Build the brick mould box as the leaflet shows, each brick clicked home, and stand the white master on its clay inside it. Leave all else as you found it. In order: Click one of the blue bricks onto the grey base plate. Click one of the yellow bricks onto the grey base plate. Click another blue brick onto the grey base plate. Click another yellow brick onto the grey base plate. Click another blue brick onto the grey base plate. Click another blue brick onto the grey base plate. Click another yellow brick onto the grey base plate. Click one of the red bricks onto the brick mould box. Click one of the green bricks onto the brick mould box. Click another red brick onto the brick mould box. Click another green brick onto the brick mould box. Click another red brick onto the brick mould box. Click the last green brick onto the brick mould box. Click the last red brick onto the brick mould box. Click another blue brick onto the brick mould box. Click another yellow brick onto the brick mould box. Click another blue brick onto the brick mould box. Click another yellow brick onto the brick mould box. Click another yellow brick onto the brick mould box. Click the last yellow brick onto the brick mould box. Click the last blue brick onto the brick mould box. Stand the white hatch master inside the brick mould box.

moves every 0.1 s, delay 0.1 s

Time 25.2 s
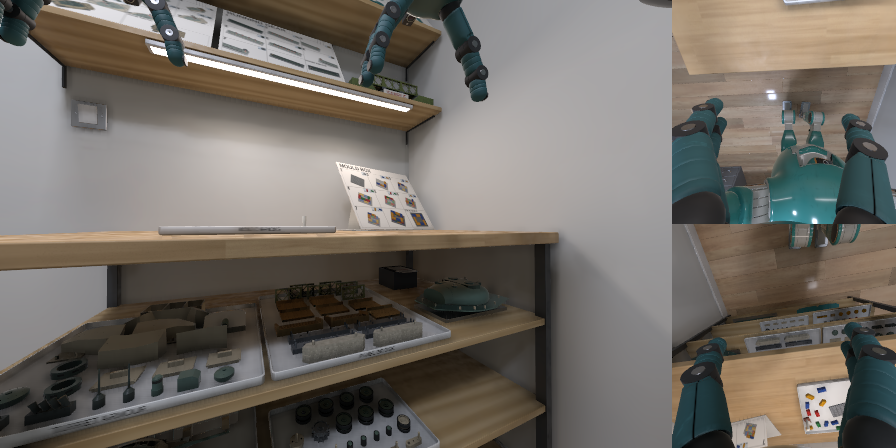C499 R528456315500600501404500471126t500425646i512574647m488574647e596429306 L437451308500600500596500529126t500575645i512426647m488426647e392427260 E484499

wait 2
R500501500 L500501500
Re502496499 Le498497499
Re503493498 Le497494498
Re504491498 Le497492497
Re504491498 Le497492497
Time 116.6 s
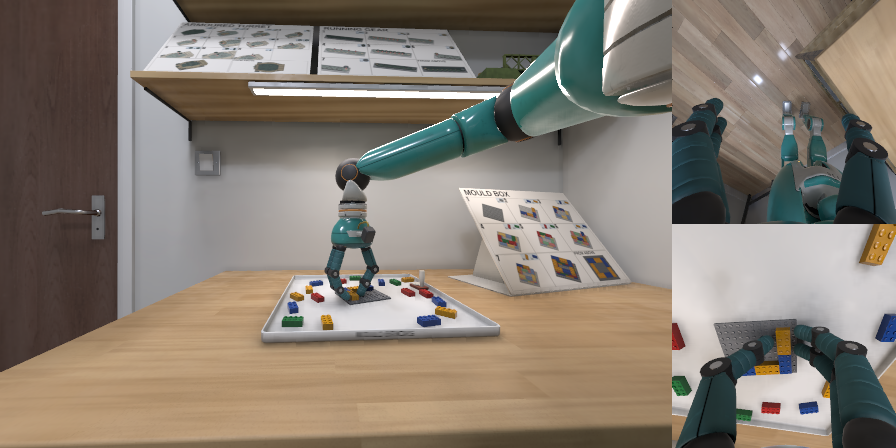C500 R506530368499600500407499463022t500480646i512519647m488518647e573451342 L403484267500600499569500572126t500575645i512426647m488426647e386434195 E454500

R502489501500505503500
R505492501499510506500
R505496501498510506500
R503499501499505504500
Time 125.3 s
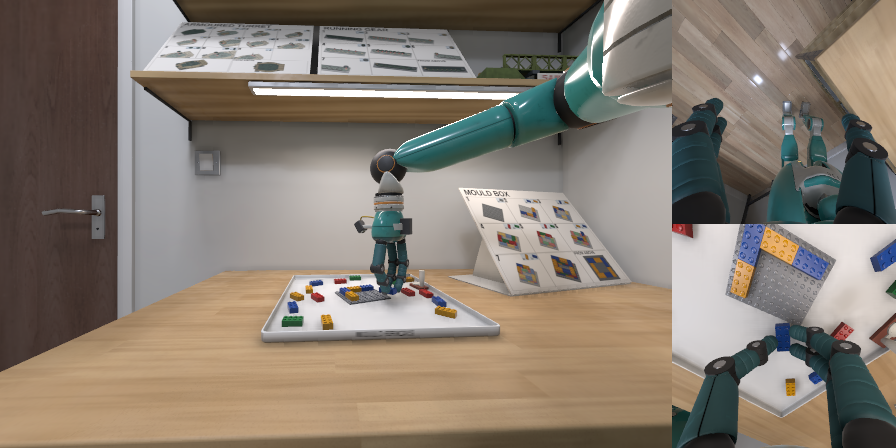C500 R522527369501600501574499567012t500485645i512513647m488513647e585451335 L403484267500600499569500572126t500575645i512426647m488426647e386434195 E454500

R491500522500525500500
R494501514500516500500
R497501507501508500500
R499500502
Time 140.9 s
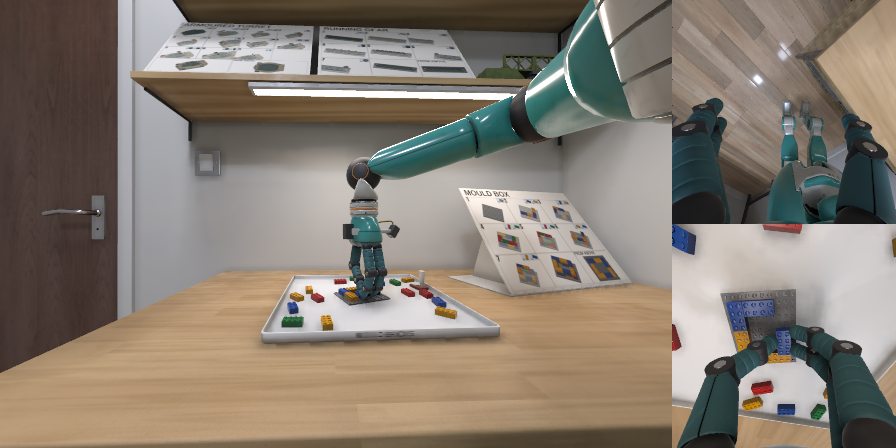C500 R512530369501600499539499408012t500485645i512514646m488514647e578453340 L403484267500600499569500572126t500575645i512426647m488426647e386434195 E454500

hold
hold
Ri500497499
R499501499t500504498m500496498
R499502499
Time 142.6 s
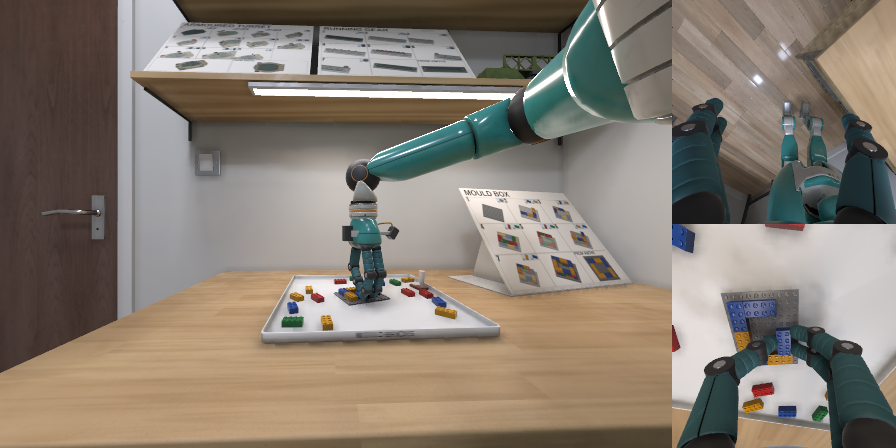C500 R512530369501600499539499408013t500484645i512514647m488515647e577453340 L403484267500600499569500572126t500575645i512426647m488426647e386434195 E454500

hold
R500500500
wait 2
R501500499500501500500
R502499498
R501499499500501500500
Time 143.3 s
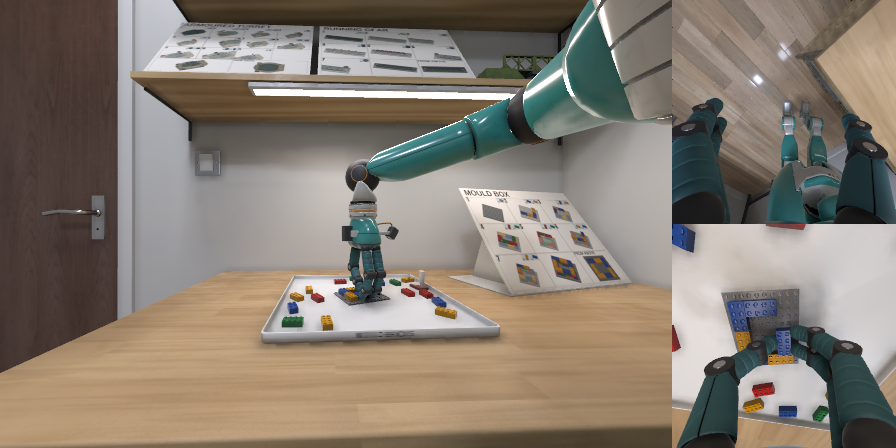C500 R512530369501600499538499408013t500484645i512514647m488515647e578453340 L403484267500600499569500572126t500575645i512426647m488426647e386434195 E454500

R500500499
R499503500
R500504500
R500501500
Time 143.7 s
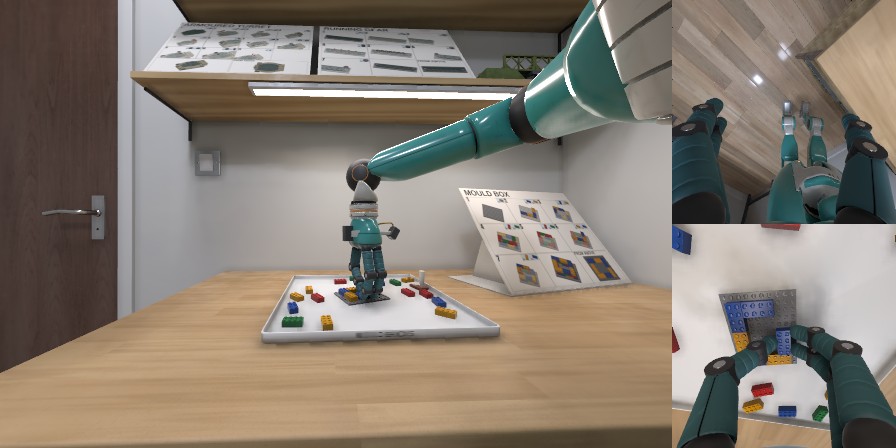C500 R512531369501600499538499407013t500485645i512514647m488514647e578453340 L403484267500600500569500572126t500575645i512426647m488426647e386434195 E454500

R500499500
R500498500
R500499500
R500502499
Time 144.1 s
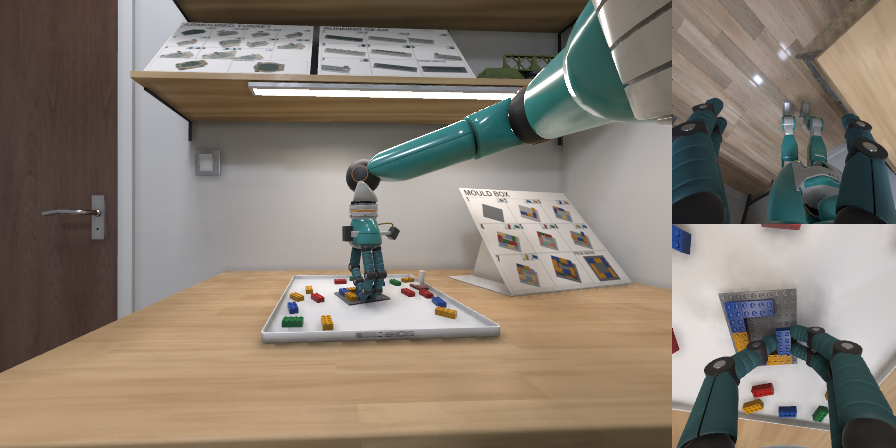C500 R512530369501600499538499407013t500485645i512514647m488515647e578453340 L403484267500600499569500572126t500575645i512426647m488426647e386434195 E454500

R500504499
R500501500
R500499500
R501499499
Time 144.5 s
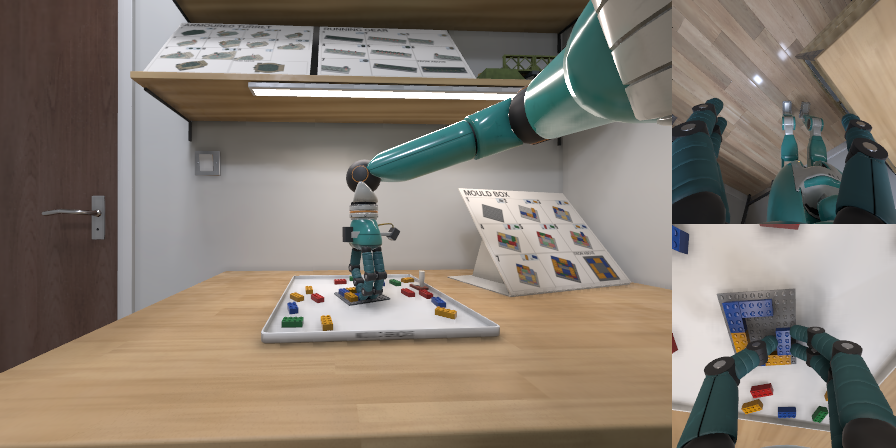C500 R512531369501600499538499407013t500485645i512514647m488514647e578453340 L403484267500600500569500572126t500575645i512426647m488426647e386434195 E454500

hold
R501500499
hold
hold
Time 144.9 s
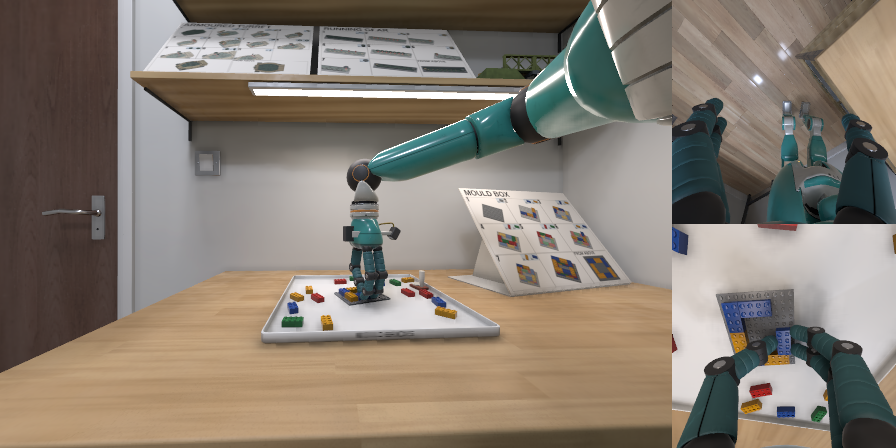C500 R512531368501600499538499407013t500485645i512514647m488515647e578453339 L403484267500600499569500572126t500575645i512426647m488426647e386434195 E454500

R499499502500499500500
R499499503500497500500
hold
R499501500
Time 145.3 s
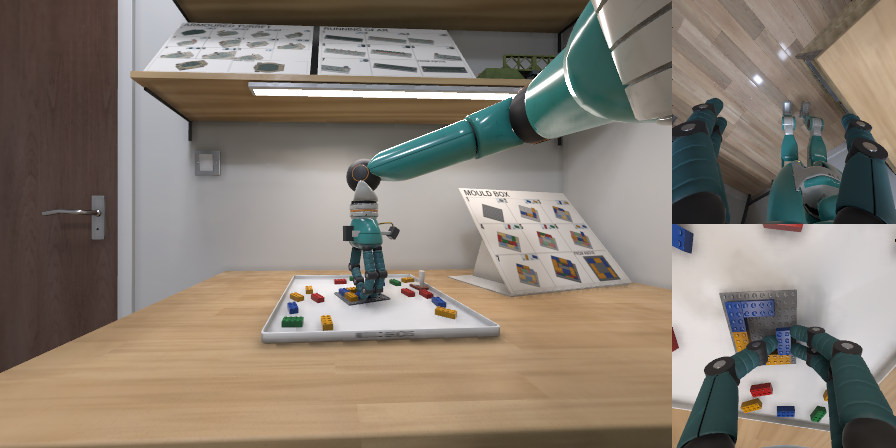C500 R512530369501600499540499408013t500485645i512514647m488515647e578453340 L403484267500600499569500572126t500575645i512426647m488426647e386434195 E454500

R499502499
R500503500
R500501500
R500499500
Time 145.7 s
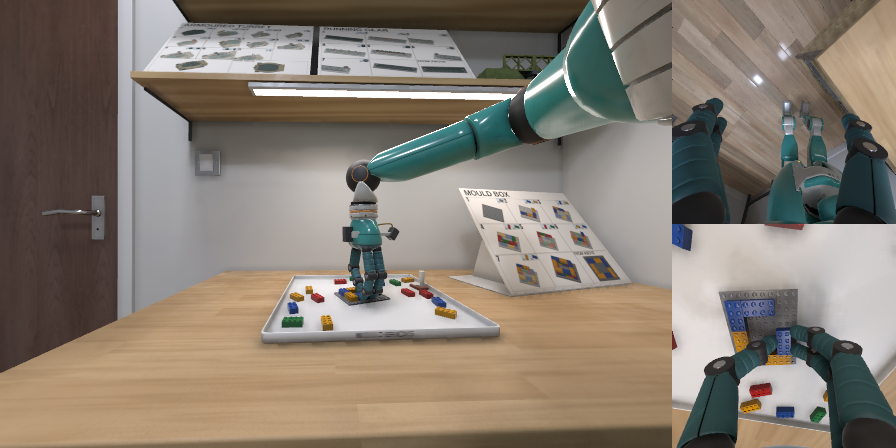C500 R512531369501600499540499408013t500484645i512514647m488514647e578453340 L403484267500600500569500572126t500575645i512426647m488426647e386434195 E454500

hold
R500499501
R500502501
R500503500
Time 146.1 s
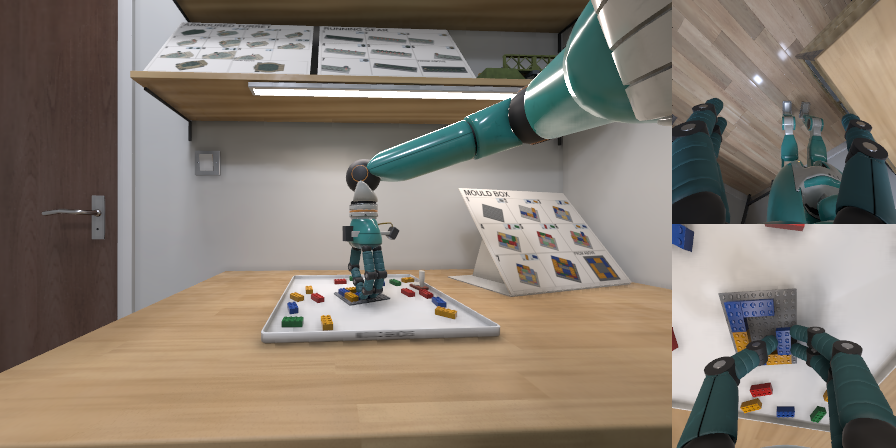C500 R512531369501600499540499408013t500485645i512514647m488514647e578453340 L403484267500600499569500572126t500575645i512426647m488426647e386434195 E454500

R500501500
R500499500
R500499501
R499500502
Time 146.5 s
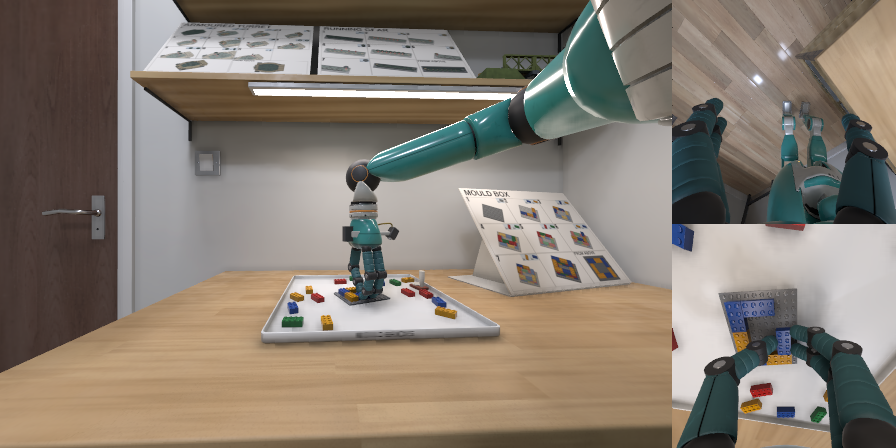C500 R512530369501600499540499409013t500485645i512514647m488515647e578453340 L403484267500600499569500572126t500575645i512426647m488426647e386434195 E454500

hold
hold
hold
R501500499500501500500
R501500499500502500500
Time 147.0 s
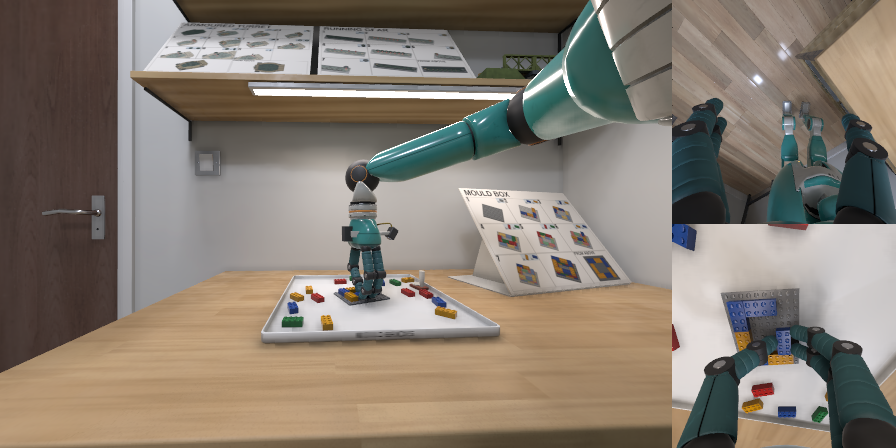C500 R512531370501600499540499408013t500485645i512514647m488515647e577453340 L403484267500600499569500572126t500575645i512426647m488426647e386434195 E454500

R501502499500502500500
R500503499
R500501500
R500500500
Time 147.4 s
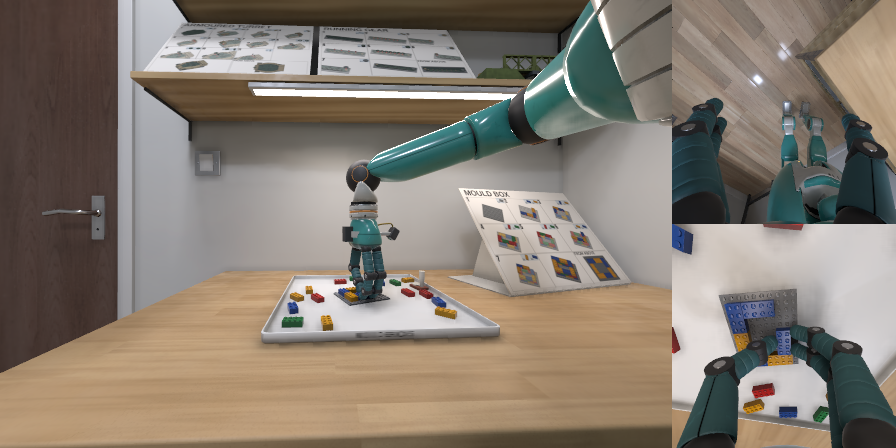C500 R512531369501600499538499408013t500485645i512514647m488514647e578453340 L403484267500600500569500572126t500575645i512426647m488426647e386434195 E454500

R500499499
hold
R501502499
R501504500
R501502499
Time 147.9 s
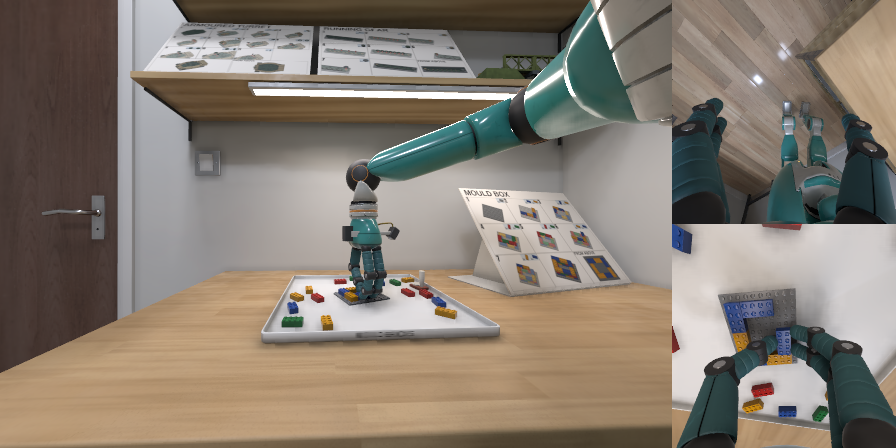C500 R512531369501600499538499408013t500485645i512514647m488514647e578453340 L403484267500600500569500572126t500575645i512426647m488426647e386434195 E454500

R501500499
R501500499
hold
hold
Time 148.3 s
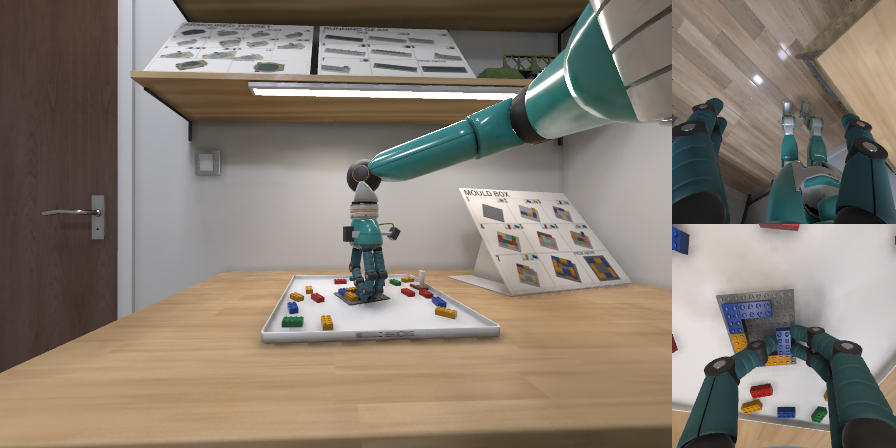C500 R512531369501600499538499408013t500485645i512514647m488514647e578453340 L403484267500600499569500572126t500575645i512426647m488426647e386434195 E454500

R500500501500498500500
R499500501500495500500
R499502501
R500503500
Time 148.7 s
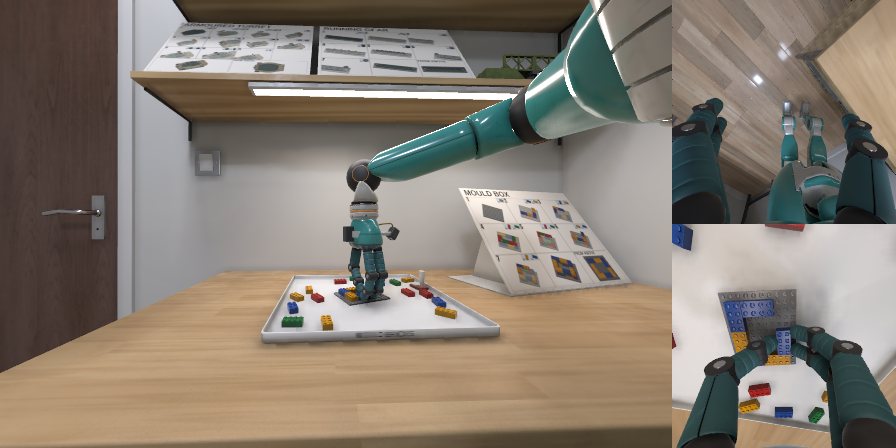C500 R512531369501600499542499409013t500485645i512515647m488514647e578453340 L403484267500600500569500572126t500575645i512426647m488426647e386434195 E454500

R500501500
R500499500
R500499501
hold
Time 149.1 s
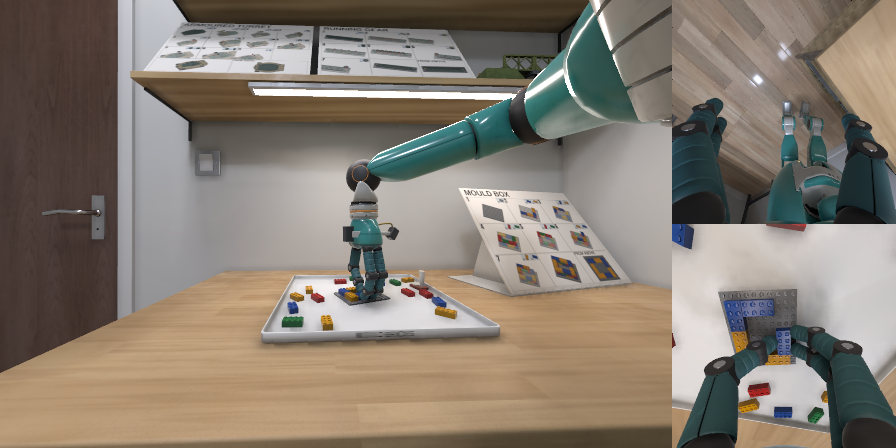C500 R512530369501600499542499409013t500485645i512515647m488514647e578453340 L403484267500600499569500572126t500575645i512426647m488426647e386434195 E454500

R500502500
R499504500
R499502501
R499500502
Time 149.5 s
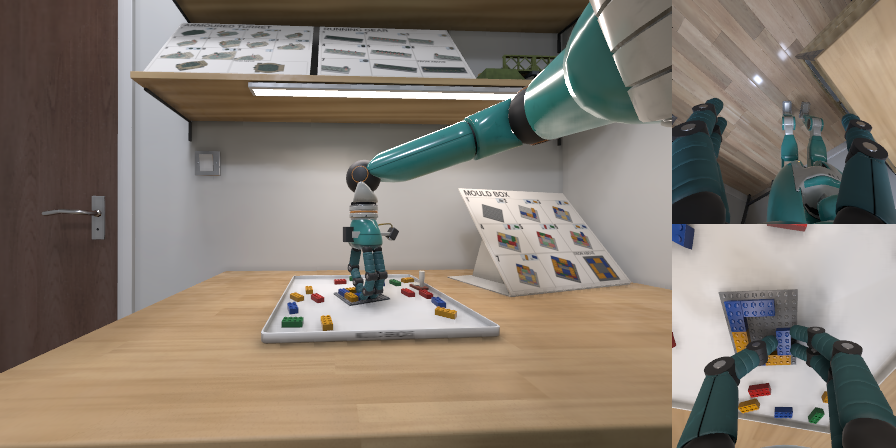C500 R512531369501600499542499409013t500485645i512514647m488514646e578454340 L403484267500600500569500572126t500575645i512426647m488426647e386434195 E454500

hold
hold
hold
Rt500501500i500499500m500499500
Rt500501500i500499500m500499500
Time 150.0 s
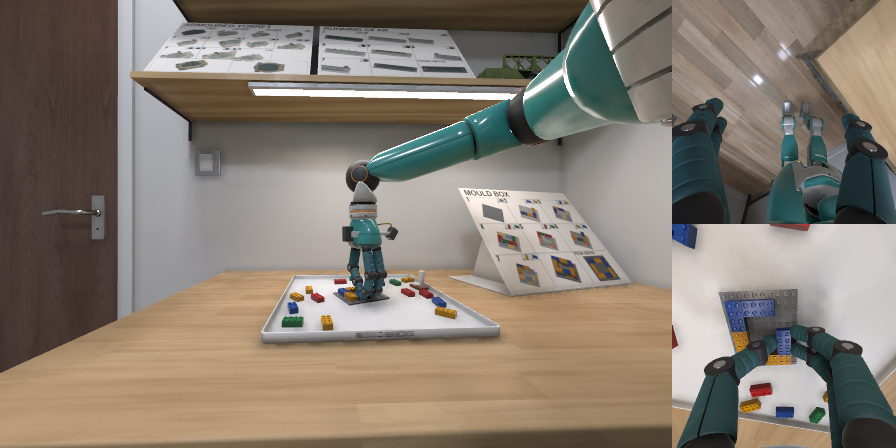C500 R512531369501600499542499409013t500485645i512515647m488514647e578454340 L403484267500600499569500572126t500575645i512426647m488426647e386434195 E454500

Rt500498500i500502500m500502500
Rt500497500i500503500m500503500
Ri500503500m500503500
Rt500497500
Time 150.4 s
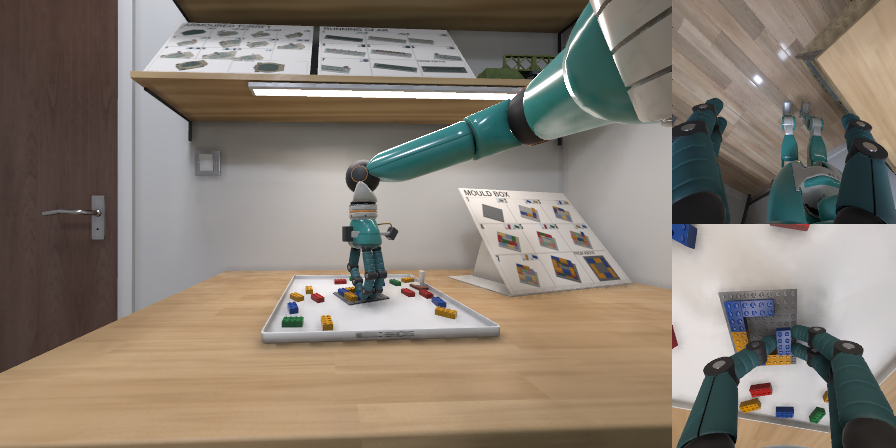C500 R512531369501600499542499409016t500483645i512517647m488516647e578454340 L403484267500600499569500572126t500575645i512426647m488426647e386434195 E454500

hold
Rt500498500m500501500
R500497501t500498500
R500491501499501500500
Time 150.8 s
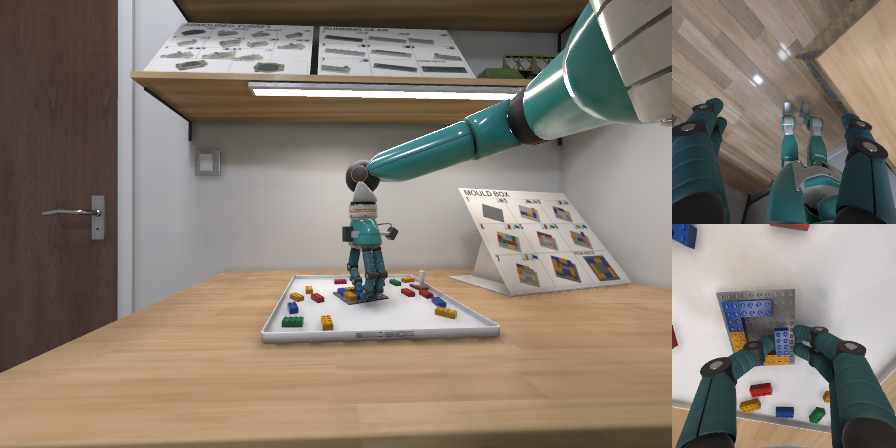C500 R512531369501600499542499409020t500481645i512518647m488518647e578453340 L403484267500600499569500572126t500575645i512426647m488426647e386434195 E454500

R499489503497505499500t500500501
R498492505494511498500
R498496504494511498500
R499498502
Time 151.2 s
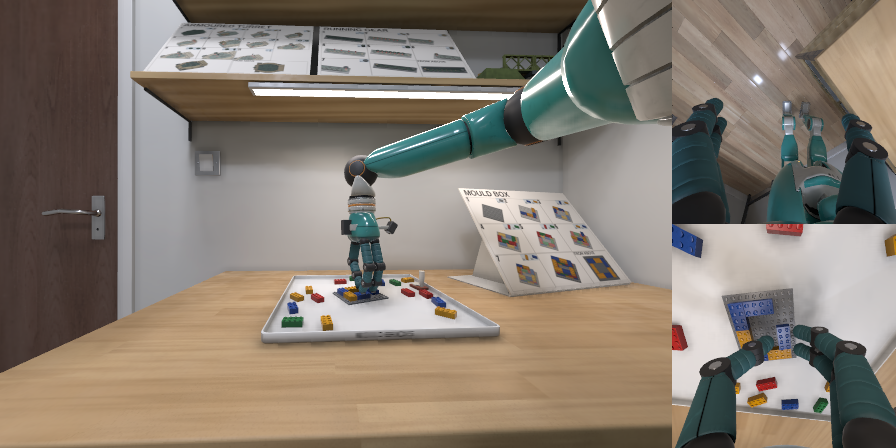C500 R511527371502600493532493406021t500480646i512518647m488518647e575454341 L403484267500600499569500572126t500575645i512426647m488426647e386434195 E454500

R500499500499501500500
R500500500
hold
R499501503497506499500t500503499i500498499m500498499
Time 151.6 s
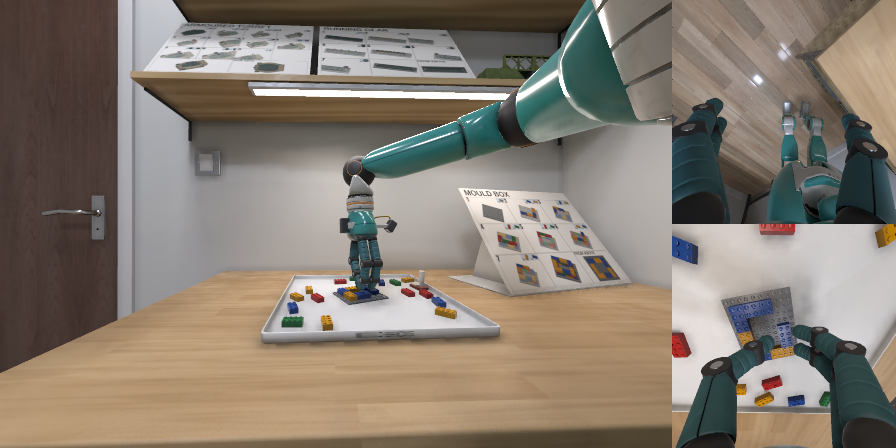C500 R511527371502600491530491405020t500481646i512518647m488518647e575454342 L403484267500600500569500572126t500575645i512426647m488426647e386434195 E454500

R498503508490516497500t500508497i500494498m500494498
R497504509489517498500t500503499i500498499m500498499
R498504505494509501500t500507498i500495499m500495499
R501508500498503505500t500499501i500500501m500500501
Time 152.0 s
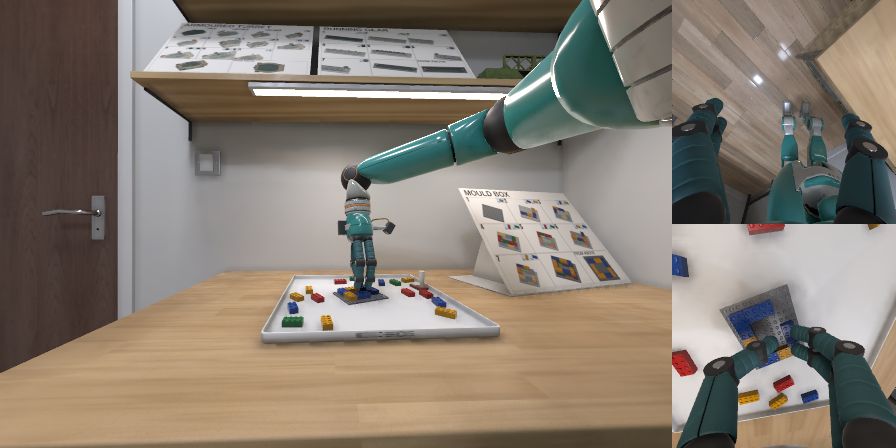C500 R510528373501598479512479403012t500486644i512514646m488515646e570457344 L403484267500600499569500572126t500575645i512426647m488426647e386434195 E454500

R503516499500500509500t500502500i500498500m500498500
R502518499t500497501i500502501m500502501
R501519499500500499500t500498501m500502501
R500519500500500490500i500503504m500503502e485504507
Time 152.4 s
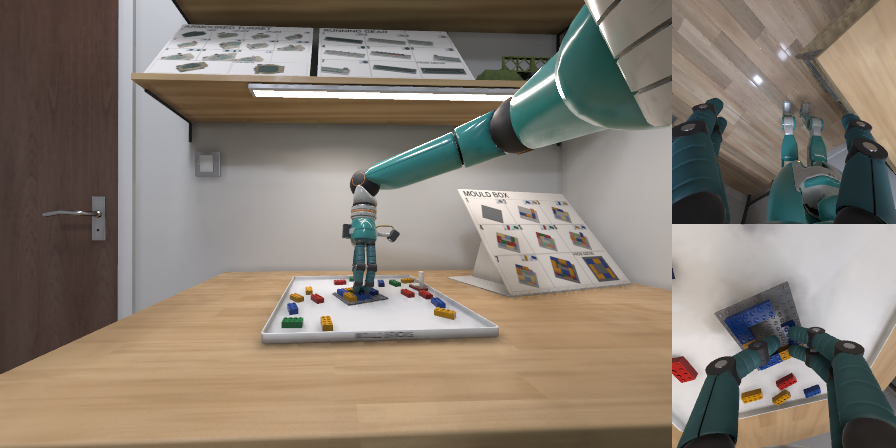C499 R510530373493597478513479403009t500486645i512512643m488512644e573457344 L403484267500600500569500572126t500575645i512426647m488426647e386434195 E454500

R499519500502499482500i500504505m500504503
R499509501503499484500i500504506m500504504
R501492503501500496500i500505505m500504505
R501483499505500505500i500506504m500505505
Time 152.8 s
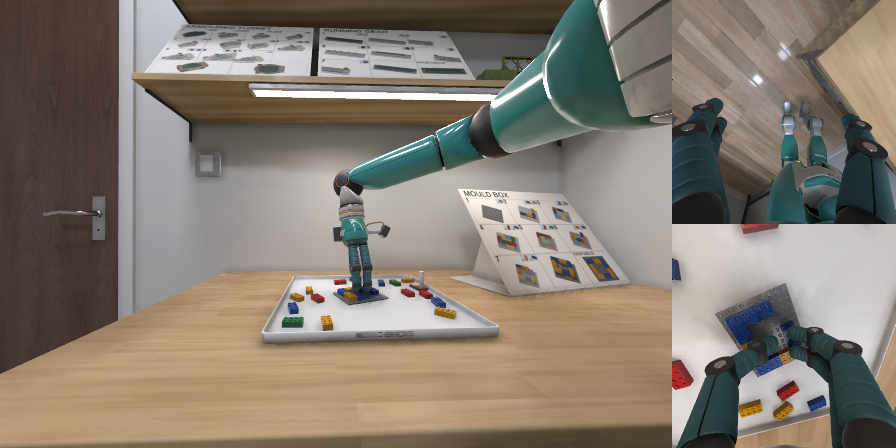C499 R510529374511597479509478403011t500485645i512513646m488513645e566457346 L403484267500600499570500572126t500575645i512426647m488426647e386434196 E454500

R498483488515499509500i500502501m500501502
R497489484516499507500i500499498m500498499
R498495491508500504500i500498498
hold
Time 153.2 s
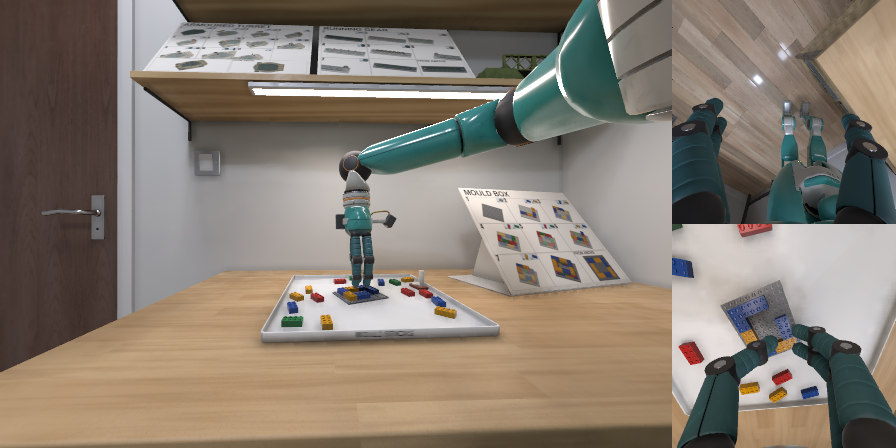C500 R509523369501600496511496401014t500485645i512516648m488516648e576453341 L403483267500600500569500572126t500575645i512426647m488426647e386434195 E454500

hold
R500500500
R502500498t500496500i500504500m500504500
R505501497500502500500
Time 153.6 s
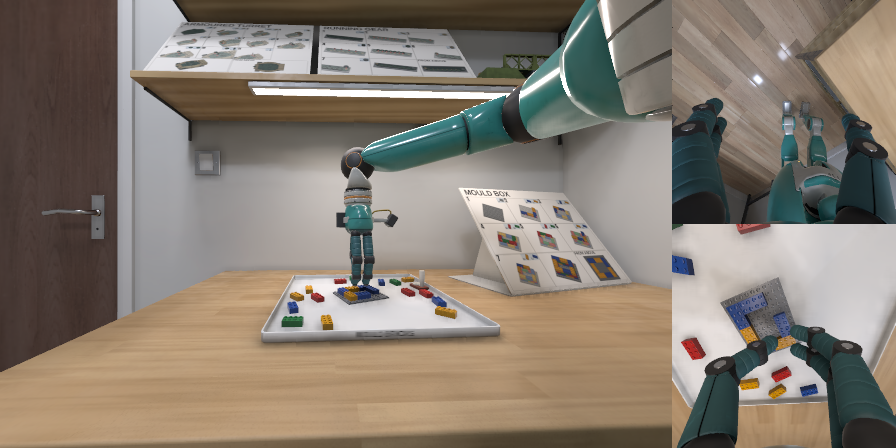C500 R509523369500600496511496401013t500485645i512515647m488515647e576453340 L403484267500600500569500572126t500575645i512426647m488426647e386434195 E454500

R516502492500507500500
R531503484501512500500
R544505477501517500500
R552506473501520500500
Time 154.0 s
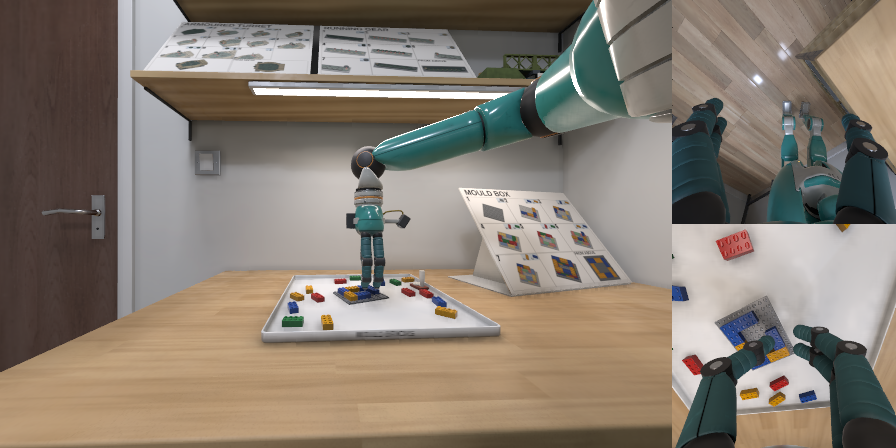C500 R519525364500600497498497400021t500481645i512519647m488518647e587449332 L403484267500600499570500572126t500575645i512426647m488426647e387434195 E454500

R552506473501521499500e539488459
R547505475501519499500e533490460
R535503481500514500500
R521502489500508500500
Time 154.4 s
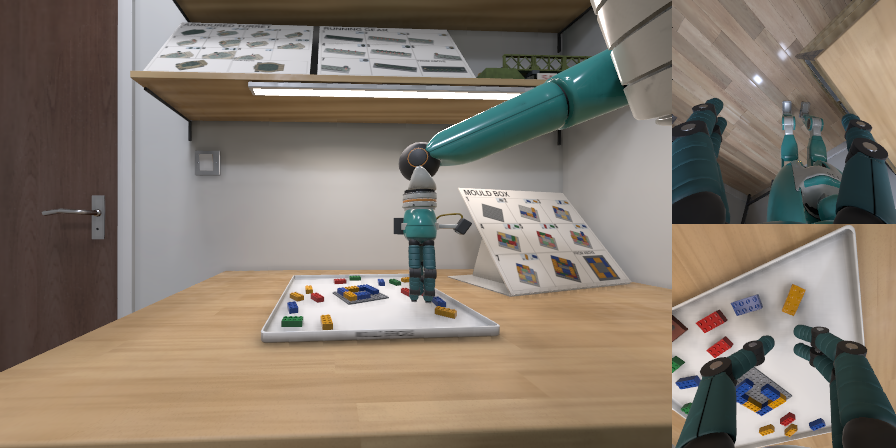C500 R540527353500600499469499405021t500481645i512519647m488518647e602444315 L403483267500600500569500572126t500575645i512426647m488426647e386434195 E454500

R509502496500504499500
R503501499
hold
hold
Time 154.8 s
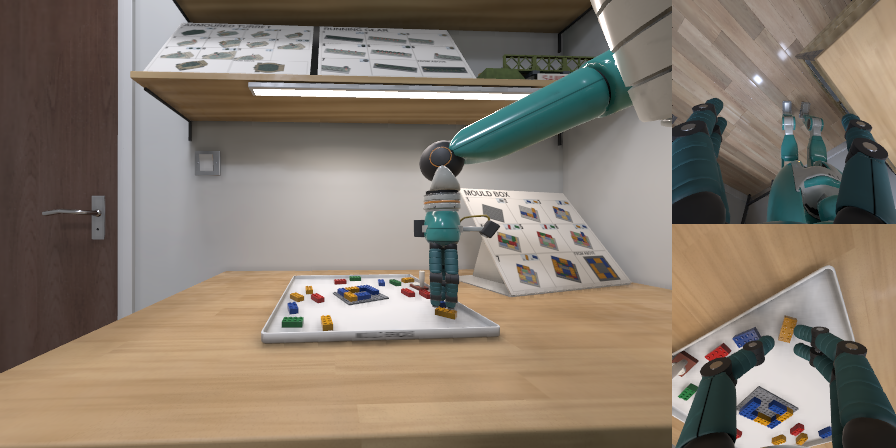C500 R544528351500600499464499407021t500481645i512519647m488518647e603444313 L403484267500600499569500572126t500575645i512426647m488426647e386434195 E454500

hold
Ri500511500
hold
hold
hold
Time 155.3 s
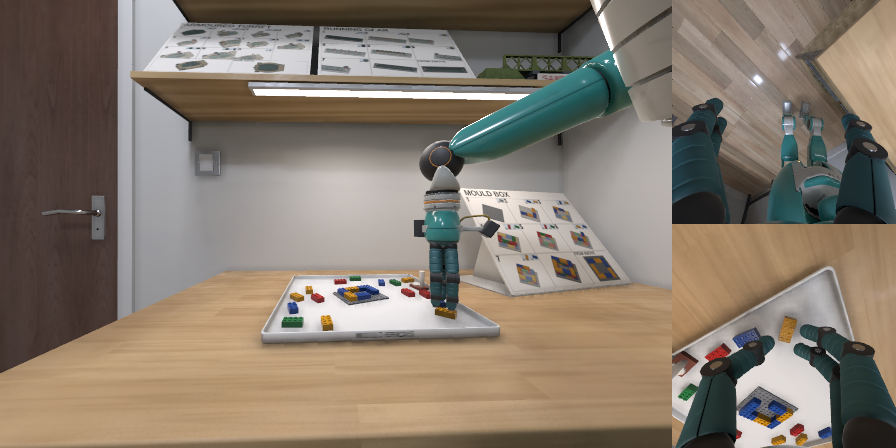C500 R544528351500600499464499407026t500481645i512528647m488518647e603444313 L403484267500600499569500572126t500575645i512426647m488426647e386434195 E454500

hold
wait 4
R499504500
R499508499500499500500
R500509499
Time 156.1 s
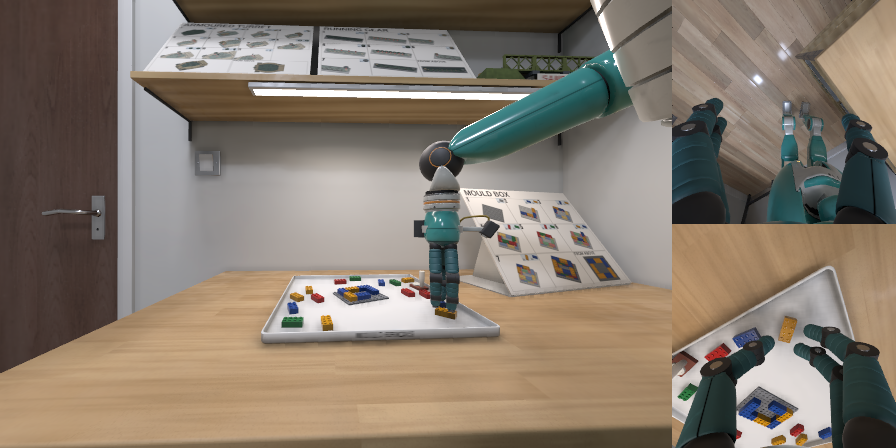C500 R544529351500600499464499407026t500481645i512530647m488518647e602444314 L403484267500600499569500572126t500575645i512426647m488426647e386434195 E454500

R500507500
R500506500
R500506500
R500504500
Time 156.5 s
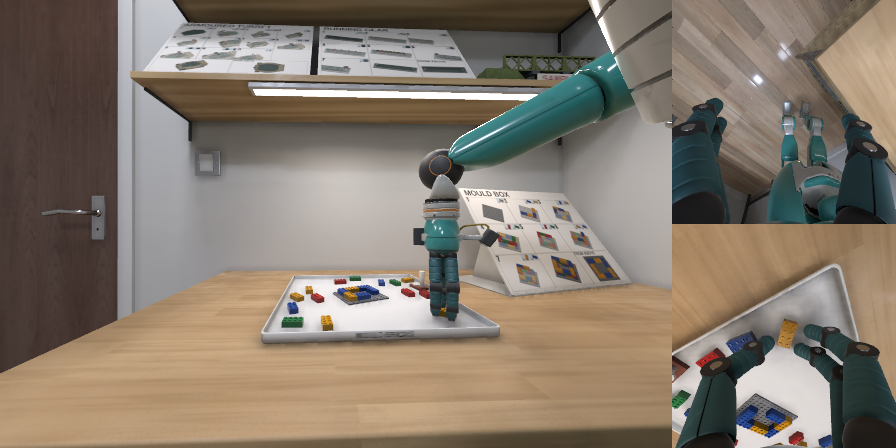C500 R544532351500600499464499407026t500481645i512530647m488518647e602444315 L403484267500600499569500572126t500575645i512426647m488426647e386434195 E454500

hold
Ri500500499
hold
Rt500504500i500495500m500495500
R500501500
R500500500t500504500m500495500
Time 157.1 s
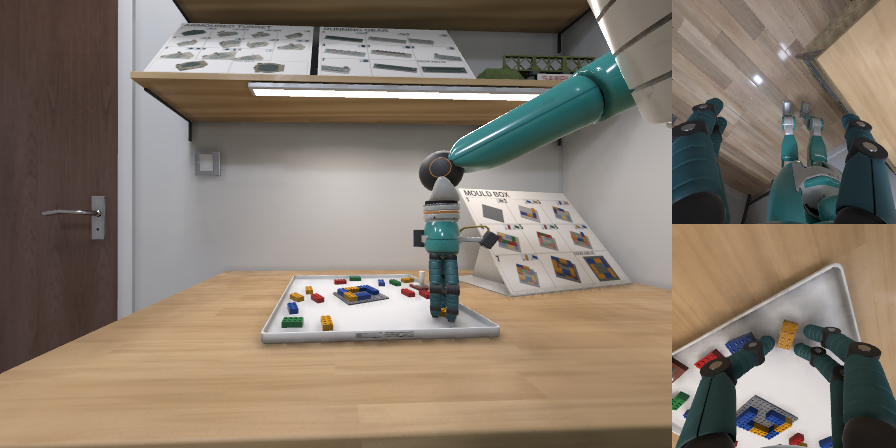C500 R544532351500600499464500407023t500482645i512528646m488517647e602444315 L403484267500600500569500572126t500575645i512426647m488426647e386434195 E454500

R500499500t500504500i500495500m500495500
Rt500504500i500495500m500495500
Rt500499500i500495500m500499500
Rt500499500i500495500
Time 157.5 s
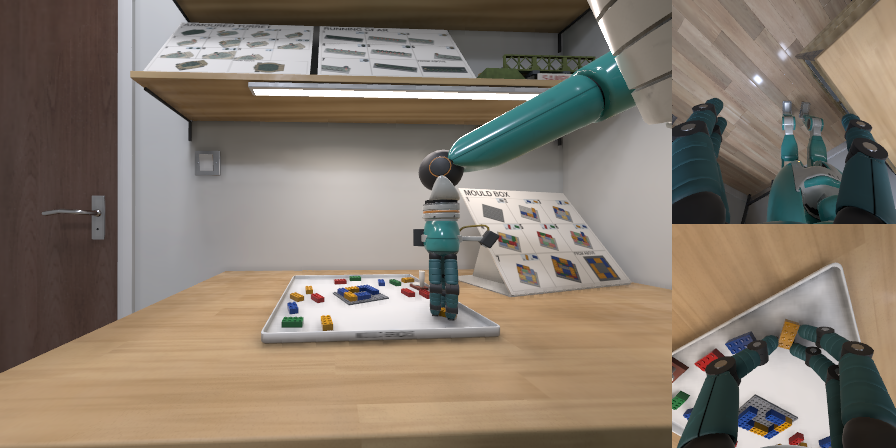C500 R544532351500600499464499407015t500485646i512522647m488513647e602444315 L403484267500600499569500572126t500575645i512426647m488426647e386434195 E454500

Rt500502499i500499500m500497499
Rt500507498i500498499m500495498
Rt500509497i500497498m500493497
Ri500496498
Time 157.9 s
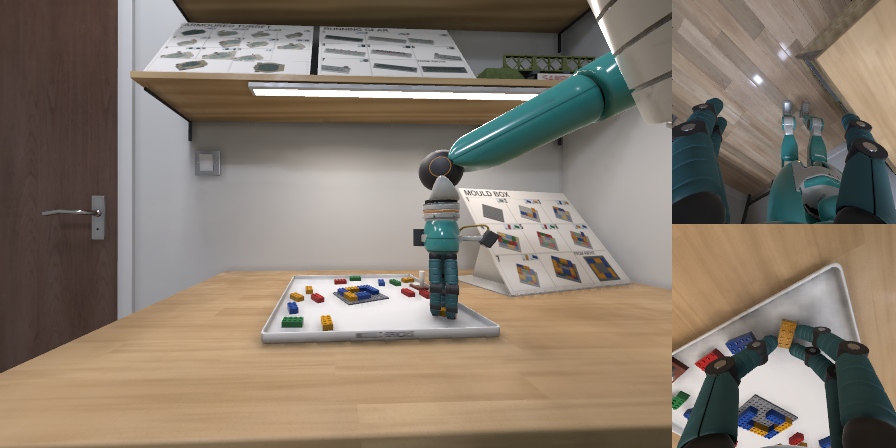C500 R544532351500600499464499407014t500486645i512520647m488513647e602444315 L403484267500600499569500572126t500575645i512426647m488426647e386434195 E454500

hold
Rm500493498
hold
R500498500
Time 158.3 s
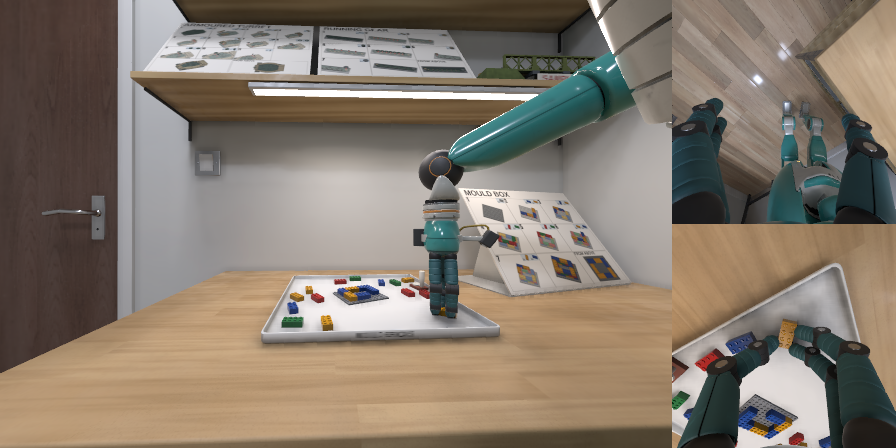C500 R544532351500600499464499407013t500486645i512519646m488512647e602444315 L403484267500600499569500572126t500575645i512426647m488426647e386434195 E454500

R500496500
R500492500
R499489501500498501500
R494490505500492501500
